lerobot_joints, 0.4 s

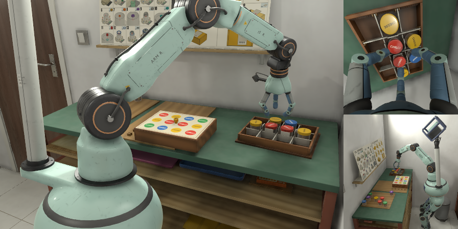R joints 36 40 73 15 53 4, 528 -354 115, 20 1 -98, 67 -74 12, 56, tips 0 -36 146, 31 18 147, -31 18 147. Torso joints 280. Base. Camera -566 -489 535, 82 44 -37, 45 -89 -5
{"j1.pos": 36.2, "j2.pos": 40.1, "j3.pos": 72.8, "j4.pos": 14.6, "j5.pos": 53.0, "j6.pos": 3.7, "grip.pos": 39, "thumb_x.pos": 0.0, "thumb_y.pos": -36.2, "thumb_z.pos": 146.2, "index_x.pos": 30.9, "index_y.pos": 17.8, "index_z.pos": 146.7, "middle_x.pos": -31.0, "middle_y.pos": 18.2, "middle_z.pos": 146.8, "t1.pos": 279.7, "forward.pos": 0.0, "left.pos": 0.0, "turn_left.pos": 0.0}

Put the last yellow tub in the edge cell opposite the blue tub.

{"j1.pos": 26.9, "j2.pos": 34.1, "j3.pos": 81.9, "j4.pos": 12.1, "j5.pos": 50.1, "j6.pos": 13.4, "grip.pos": 40, "thumb_x.pos": 0.0, "thumb_y.pos": -36.3, "thumb_z.pos": 146.2, "index_x.pos": 30.9, "index_y.pos": 18.0, "index_z.pos": 146.6, "middle_x.pos": -31.9, "middle_y.pos": 18.1, "middle_z.pos": 146.8, "t1.pos": 279.7, "forward.pos": 0.0, "left.pos": 0.0, "turn_left.pos": 0.0}
